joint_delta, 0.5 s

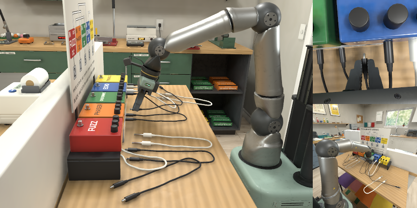R joints -7 5 -8 108 1 46 -2, 533 -5 42, 34 0 -94, 1 -100 0, 10. Torso joints 335. Camera 536 941 409, -7 -93 -35, -100 7 3

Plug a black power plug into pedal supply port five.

R502509500496503496497490
